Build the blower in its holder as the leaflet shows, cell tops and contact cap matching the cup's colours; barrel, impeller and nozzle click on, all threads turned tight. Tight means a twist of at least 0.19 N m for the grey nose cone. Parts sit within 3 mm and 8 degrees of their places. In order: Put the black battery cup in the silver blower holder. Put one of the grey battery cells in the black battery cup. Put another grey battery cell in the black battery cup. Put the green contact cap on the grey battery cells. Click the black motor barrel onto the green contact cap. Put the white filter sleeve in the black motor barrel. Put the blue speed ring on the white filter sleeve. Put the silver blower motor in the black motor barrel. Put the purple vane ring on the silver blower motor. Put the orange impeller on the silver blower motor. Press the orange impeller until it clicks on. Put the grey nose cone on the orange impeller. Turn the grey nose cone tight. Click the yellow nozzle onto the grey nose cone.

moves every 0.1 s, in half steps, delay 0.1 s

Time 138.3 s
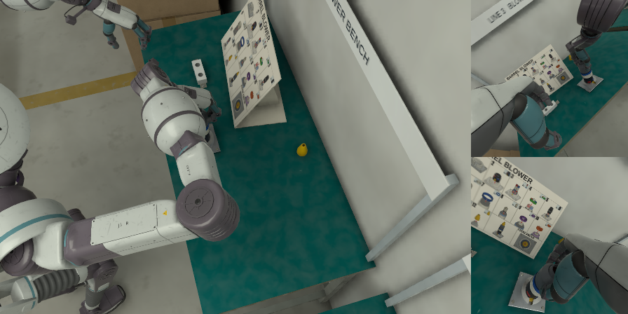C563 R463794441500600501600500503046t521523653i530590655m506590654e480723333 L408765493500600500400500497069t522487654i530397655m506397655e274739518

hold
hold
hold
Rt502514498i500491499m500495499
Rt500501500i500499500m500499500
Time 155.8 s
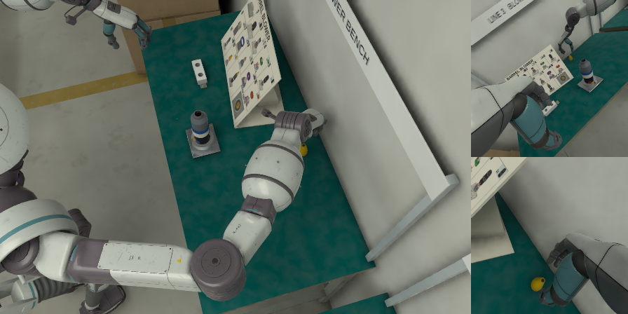C563 R550809430499600500570501571064t521516653i530600655m506600655e485746305 L408765493500600500400500497069t522487654i530397655m506397655e274739518

R500514500
hold
hold
hold
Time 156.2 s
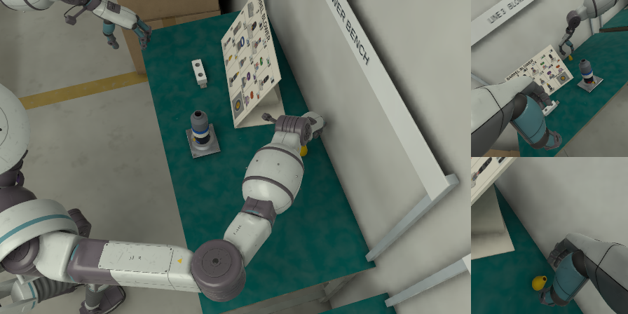C563 R550812430500600500570500571064t521516653i530600655m506600655e485748305 L408765493500600500400500497069t522487654i530397655m506397655e274739518

R499516503t500503500i500496500m500496500
R500532504t500505500i500495500m500494500
R502546503i500495500
R501548502t500504500i500495500m500494500
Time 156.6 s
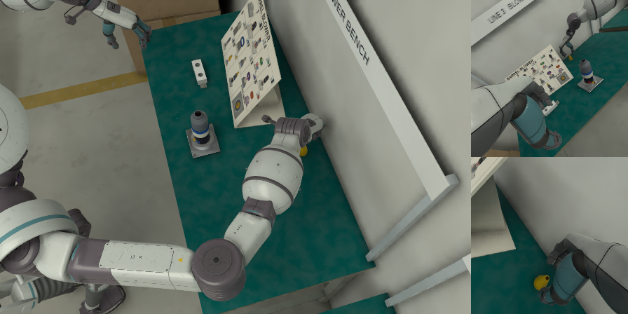C563 R550816430500600500570500571057t521519653i530596655m506596655e486749306 L408765493500600500400500497069t522487654i530397655m506397655e274739518

R500550500t500504500i500495500m500494500e503522505
R500544500i500494500m500494500e503522505
R500536500t500504500i500494500m500494500e502518503
R500524500t500504500i500494500m500494500e502512503
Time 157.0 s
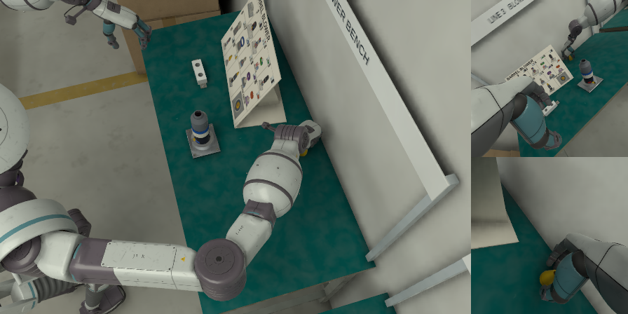C563 R550826430500600500570500571046t521523653i530590655m506589655e486753307 L408765493500600500400500497069t522487654i530397655m506397655e274739518

R498512501500500500500t500504500i500494500m500494500
Rt500504500i500494500m500494500
Rt500504500i500494500m500494500
Rt500504500i500493500m500494500
